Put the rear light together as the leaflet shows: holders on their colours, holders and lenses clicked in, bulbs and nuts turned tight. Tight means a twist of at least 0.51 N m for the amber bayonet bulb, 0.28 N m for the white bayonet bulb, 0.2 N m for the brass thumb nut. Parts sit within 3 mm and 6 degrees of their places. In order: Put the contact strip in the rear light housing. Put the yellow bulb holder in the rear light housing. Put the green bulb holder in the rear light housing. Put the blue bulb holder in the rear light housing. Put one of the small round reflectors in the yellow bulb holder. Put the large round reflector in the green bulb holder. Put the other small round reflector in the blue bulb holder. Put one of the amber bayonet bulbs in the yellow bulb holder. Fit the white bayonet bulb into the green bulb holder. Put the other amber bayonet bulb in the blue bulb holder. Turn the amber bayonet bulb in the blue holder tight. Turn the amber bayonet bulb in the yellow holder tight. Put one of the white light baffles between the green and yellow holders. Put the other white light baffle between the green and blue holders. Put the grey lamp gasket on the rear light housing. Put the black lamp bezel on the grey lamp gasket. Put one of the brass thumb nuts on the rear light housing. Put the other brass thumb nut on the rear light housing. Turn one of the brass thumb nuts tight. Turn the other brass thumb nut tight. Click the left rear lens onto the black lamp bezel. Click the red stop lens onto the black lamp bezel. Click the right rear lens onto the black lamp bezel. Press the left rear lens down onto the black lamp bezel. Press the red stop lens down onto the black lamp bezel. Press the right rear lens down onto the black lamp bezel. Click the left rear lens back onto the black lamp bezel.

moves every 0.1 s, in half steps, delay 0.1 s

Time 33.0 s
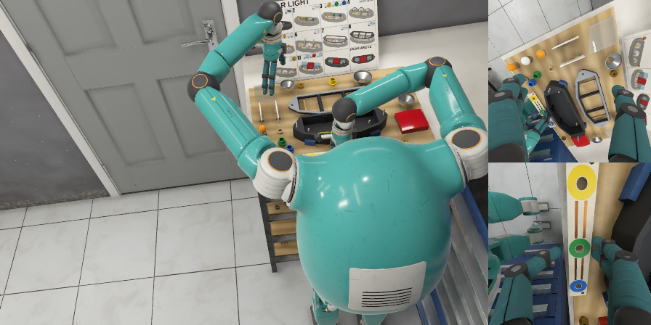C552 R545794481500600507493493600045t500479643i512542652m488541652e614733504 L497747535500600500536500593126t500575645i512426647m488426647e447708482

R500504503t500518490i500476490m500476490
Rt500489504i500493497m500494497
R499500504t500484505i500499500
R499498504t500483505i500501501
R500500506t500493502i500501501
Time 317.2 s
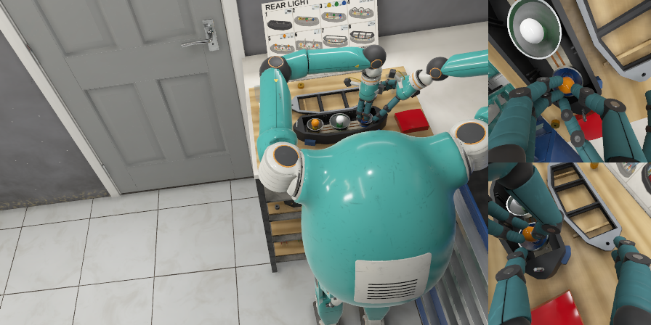C552 R584784527436574521529498596126t500425646i512574647m488574647e676707478 L571781516500600499547501588010t500510643i512482646m488484646e497718504

R496508504
R496506504
R496508504
R497508506t500501500
R497510506
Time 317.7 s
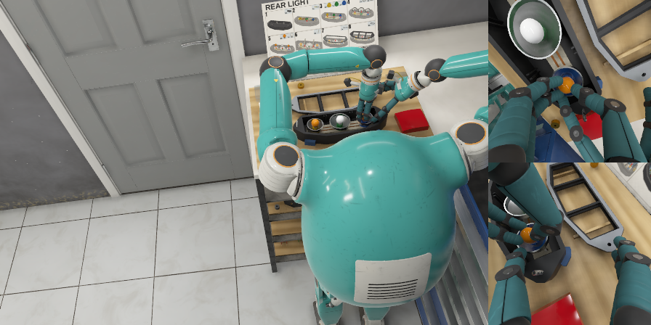C552 R583785527436574521530498595126t500423645i512574647m488574647e675708479 L571781516500600499547501588010t500510643i512482646m488484646e497718504

R497510506t500503501
R499508507t500505502 L500522503
Rt500506502
Rt500507503
Rt500508503
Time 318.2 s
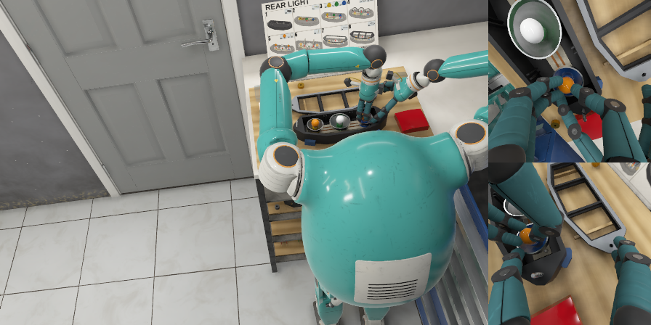C552 R582786527436574520529499596126t500421644i512574647m488574647e675709480 L571781516500600499547501588010t500510643i512482646m488484646e497718504

R502506507503502497500t500508503
Rt500509504
Rt500509504
Rt500510504
Rt500510504
Rt500510504
Rt500511504
hold
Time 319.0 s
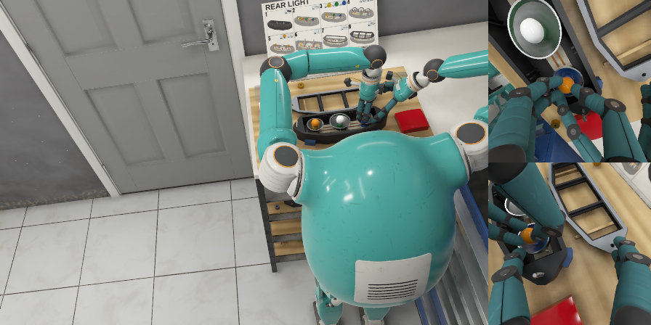C552 R582786527436574520529499596126t500423645i512574647m488574647e675708480 L571781516500600499547501588010t500510643i512482646m488484646e498718504

R503504508t500511504
R506500508t500511504
R506498508t500511504
R507496507
R509496505503504500500
R509496505503508500500t500506503
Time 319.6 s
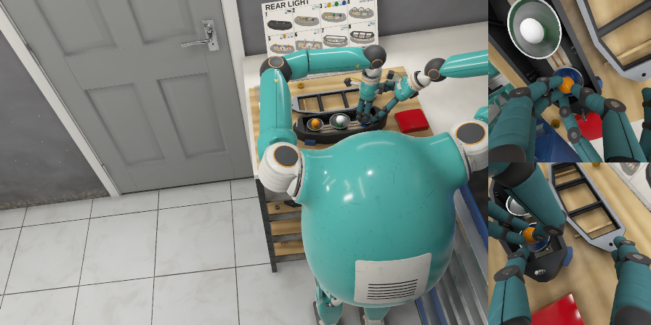C552 R583785527437574521529499596126t500429647i512574647m488574647e676708479 L571781516500600499547501588010t500510643i512482646m488484646e498718504

R511498502500514500500t500503502e500480492
R516500504499518501500t500501501e501480490
R519502504497522500500t500499500
R521502501497524500500t500495498
R517498502499522501500t500494497
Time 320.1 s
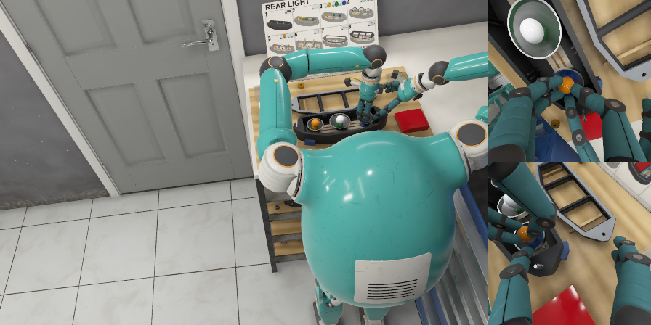C552 R587784527440575529544500590126t500431649i512574647m488574647e676704477 L571781516500600499547501588010t500510643i512482646m488484646e498718504

R514502502497516500500t500494497
R509502503499508499500
hold
R500502503
hold
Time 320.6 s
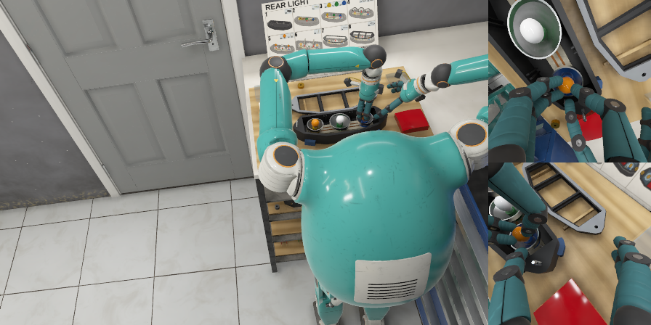C552 R589784527443575535552500585126t500425646i512574647m488574647e678704474 L571781516500600499547501588010t500510643i512482646m488484646e498718504

hold
R499506504
R495508506
R495508506
R496510504
R497510506500502500500
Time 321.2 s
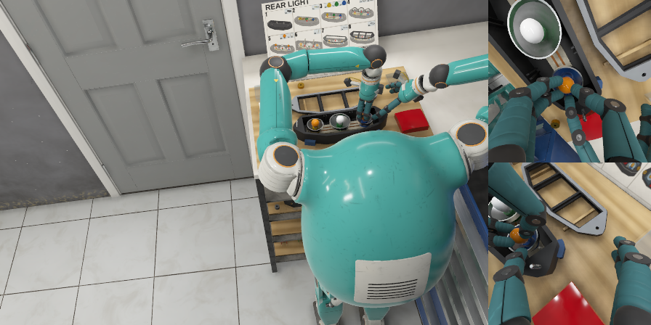C552 R588785528443575535552500585126t500425645i512574647m488574647e677704475 L571781516500600499547501588010t500510643i512482646m488484646e498718504

R497510506
R496512507t500502501
R497514509
Rt500505503
Rt500507503
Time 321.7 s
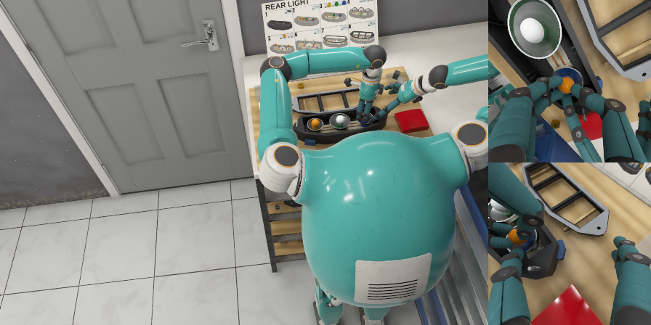C552 R588786528442574534552502585126t500420643i512574647m488574647e677705477 L571781516500600499547501588010t500510643i512482646m488484646e498718504

Rt500509504
R503508508504502496500t500511505
Rt500512505
Rt500513505
Rt500514505
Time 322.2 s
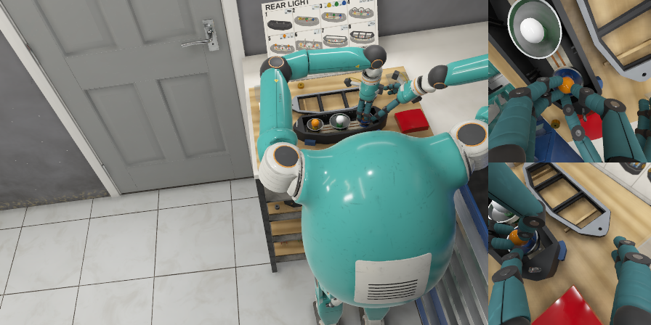C552 R587786528441574533552502586126t500419643i512574647m488574647e676705477 L571781516500600499547501588010t500510643i512482646m488484646e498718504

Rt500515506
Rt500516506
Rt500516506
Rt500517506
Rt500518506
Rt500518506
R505514513t500519506
R506516514t500519506 L499524501
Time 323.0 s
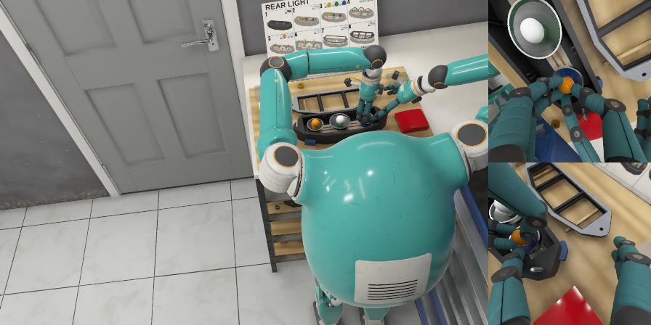C552 R587786527441574533551503586126t500422644i512574647m488574647e676705477 L571781516500600499547501588010t500510643i512482646m488484646e498718504

R506520514t500520507
R505522515t500521507 L499526501
Rt500523508
Rt500526509
Rt500528509
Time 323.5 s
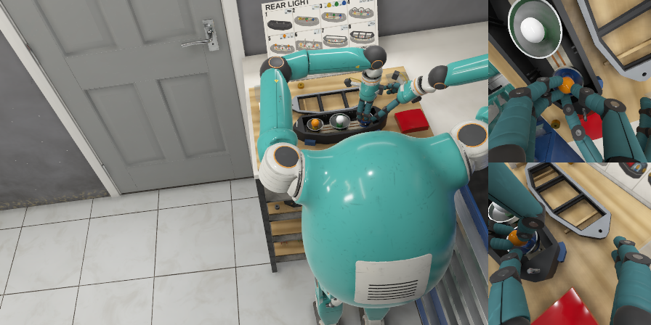C552 R587786528440573533550501587126t500418642i512574647m488574647e676704478 L571781516500600500547500588010t500510643i512482646m488484646e497718504

Rt500530510
Rt500532510
Rt500533510
Rt500535510
Rt500536510
Rt500538510
Rt500539510
Rt500540510
Rt500541510 L500526503500502500500
R507522510 L500526503500512500500
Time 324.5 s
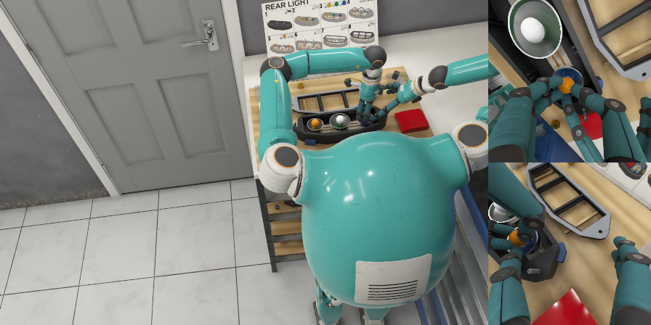C552 R587786528440572533550501587126t500419643i512574647m488574647e675704478 L571781516500600500547500588010t500510643i512482646m488484646e497718504

L500526503500524497500
Rt500541509 L499526501500528497500
R509522511 L497526503500530500500
L499526504500532500500
L496526504500532500500
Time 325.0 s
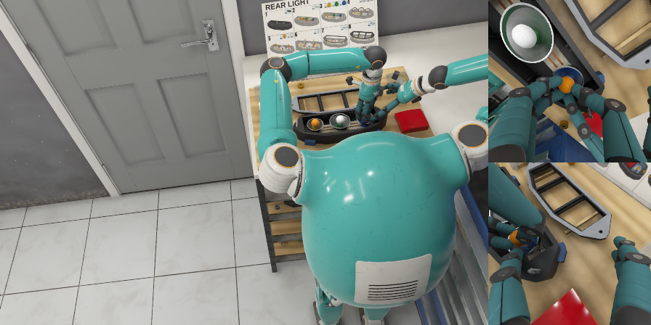C552 R586786528439572533549501587126t500419643i512574647m488574647e675704478 L571781516500600500563500578010t500510643i512482646m488485646e498718504

L496526504501532499500
L496526504501532499500
L496526507500532500500
Rt500539509 L496526507500530500500
L495526509500520500500
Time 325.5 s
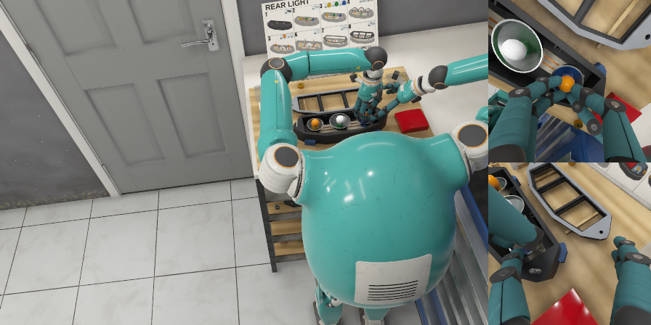C552 R586786528439572533549501587126t500420643i512574647m488574647e675704478 L571781515500600500582500558009t500510643i512481646m488488645e498719504

Rt500538509 L495524509
L495524509500504500500
Rt500537509
hold
R510524512
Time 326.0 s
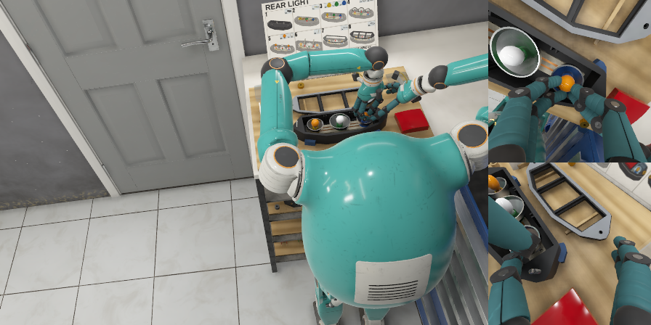C552 R586786528439572533549501587126t500420643i512574647m488574647e675704478 L571781515500600500586500550008t500510643i512481646m488489645e498719504

Rt500537509
hold
Rt500537509
Rt500536509
hold
Lt500479489i500522492m500515493
R507518510 Lt500492497i500508498m500505498
R504514507 Lt500501500i500499500m500499500
R502508504t500534509e503512500 L496518507t500502500i500499500m500498500
R500504506 L496510504t500503500i500498500m500496501
R503498506 L497498503t500503500i500498500m500495501
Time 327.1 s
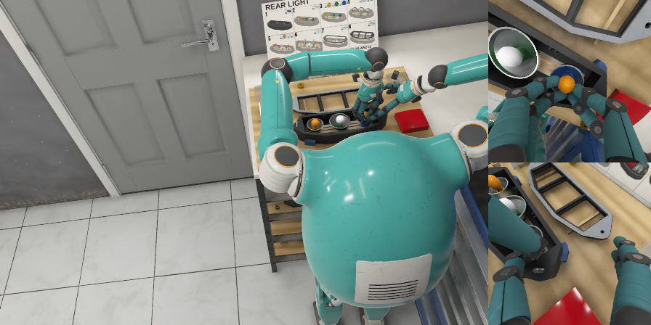C552 R586785527440573533549502587126t500426646i512574647m488574647e675703478 L571782515499600500587501550013t500513643i512478646m488488644e498719504

R509488505t500528506 L500496500t500509501i500496500m500490501
R521472504t500524505 L501496499t500511501m500491501
R530460500t500514502 L501500499t500509501i500500501
R526458502504494498500t500505501e520490464 Lt500504501i500502500m500497501
R517466508501480499500t500498500e512506481 Li500503500
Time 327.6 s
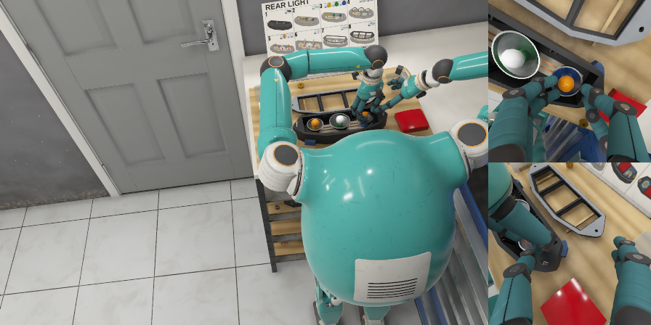C552 R590778526443575534551500586109t500448652i512574647m488574647e679701472 L571780516500600501586500550033t500526645i512475647m488478646e498718504

R506478517500470500500t500491499e506522500
R494490527500460500500t500488497e497536524 L499506501t500499501
R484498532500452500500t500485496e485548546 Lt500498500
R477506533497446500500t500486495e472552562 L497508500499486499500t500497500
R472496539501440501500t500489496e453540571 L500498503500468500500
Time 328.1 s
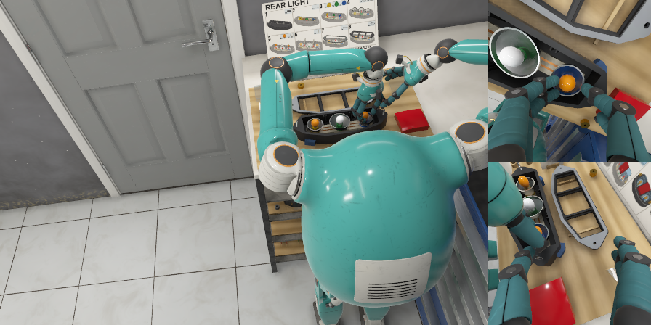C552 R589774531435575511517500599124t500433649i512574647m488574647e679708474 L571781515500600500586500551032t500526646i512477647m488477646e498719504

R460502534501436501500e435536581 L499504501500450500500
R450506530500436500500 L497506500500434500500
R444512525499438499500 L496506502499424501500
R443508523500440500500 L497502503499422501500
R453508519500450500500 L497504500501422501500
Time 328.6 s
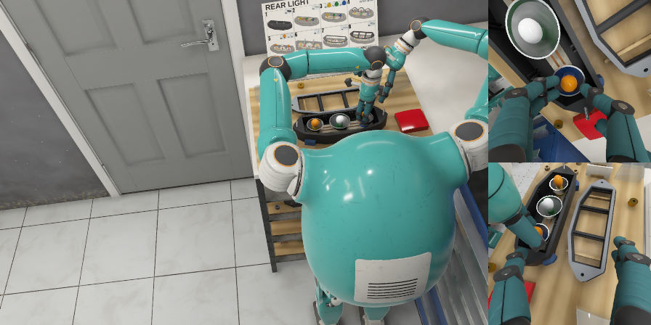C552 R576773539439574472459500591126t500425646i512574647m488574647e660718495 L571781516500600500545500589030t500524646i512477647m488477646e497718504

R464508513501462499500 L497504500501420501500
R480506506501478499500 L499502501500422500500
R493504502 L500504500499422501500
L500504500499422501500
R501502501500500500500 L500504500500424500500
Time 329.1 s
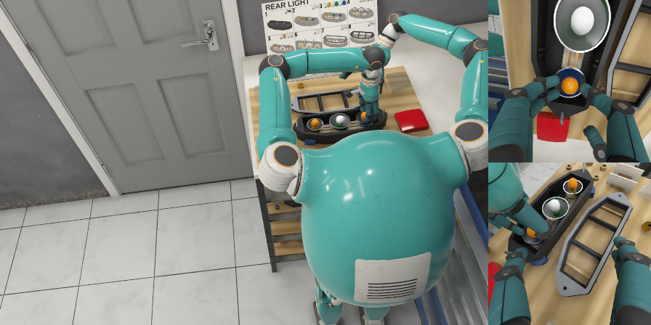C552 R570774541448574458438500578126t500425645i512574647m488574647e643722505 L570782516500600500472500596030t500524646i512477647m488477646e497716504

L497502500500436500500
L497502500500452500500e501490499
L499502501500472500500
hold
hold
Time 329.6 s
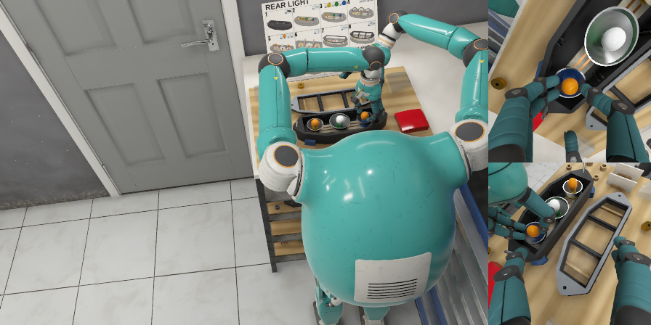C552 R570774541448575458437500578126t500425645i512574647m488574647e643722505 L570782516501600500433500574030t500524646i512477647m488477646e497714503

L500502500
hold
hold
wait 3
R499500499
hold
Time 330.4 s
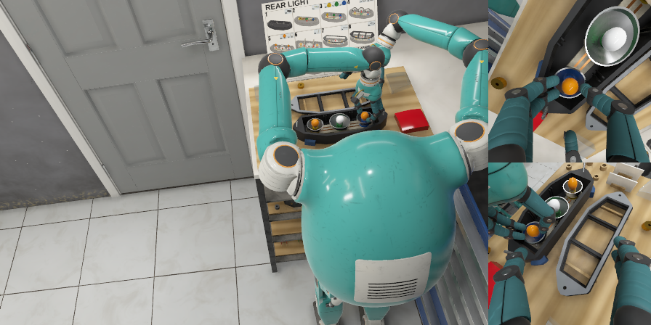C552 R570774541448574458438500578126t500425645i512574647m488574647e643723505 L570782516501600500433500575030t500524646i512477647m488477646e497715503

hold
L496502502501500501500t500497500i500503500m500502500
L494502503t500495500i500505500m500505500
L494500503503500500500t500495500i500505500
Lt500495500i500505500m500505500
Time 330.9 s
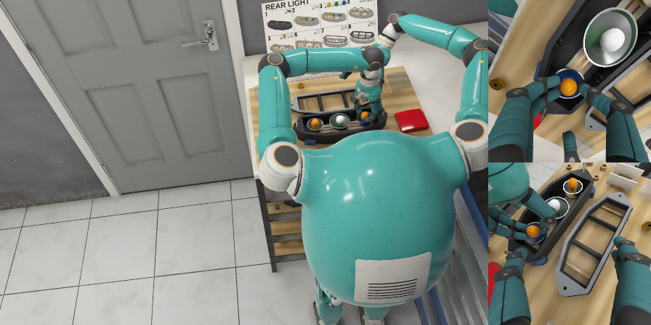C552 R570774541448574458438500578126t500425645i512574647m488574647e643722505 L569782516500600501433499575026t500522646i512479647m488479646e496714503

Lt500496500i500505500m500505500
Lt500494497i500505498m500505498
Lt500487494i500510496m500510496
Lt500485493i500512495m500511495
Lt500485493i500512495m500511495
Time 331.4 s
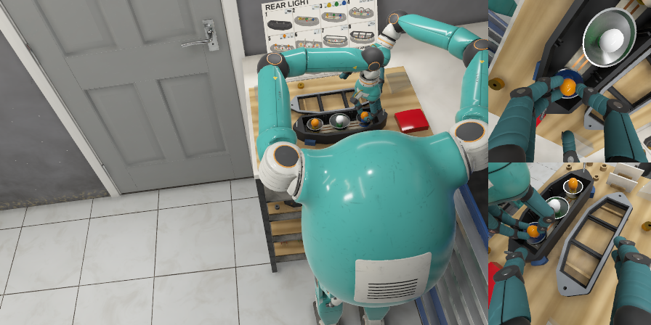C552 R570774541448574458438500578126t500425645i512574647m488574647e643722505 L569782516500600502433499575016t500516645i512483646m488483646e496714503

Lt500483493i500514495m500513495
Lt500483492i500514494
Lt500481491i500516494m500515494
hold
Lt500482492
Lm500515495
L500498500
hold
Lt500483493i500515495m500514495
Lt500484493i500514495m500513495
Lt500485493i500513495
R496508496 L500502500t500477488i500520492m500519492
R488522489e501502499 L501502499t500471483i500524488m500524489
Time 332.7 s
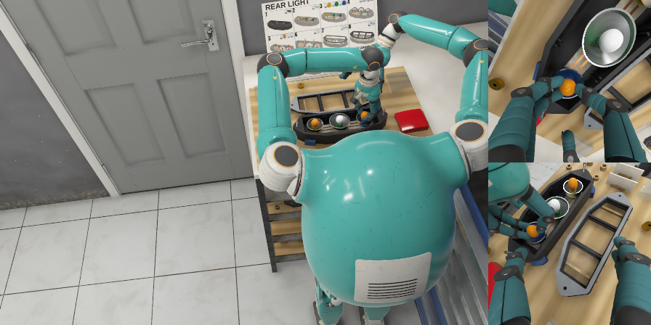C552 R570774541448574458438500578126t500425645i512574647m488574647e643722505 L569782516500600502433499575014t500515645i512484646m488484646e496714503

R484534485 L501504499i500525488
R482534484 L501506499t500470482i500525488m500525488
R484530485 L500508500
R488524489 L500510500t500471483
R491516495 L499512499
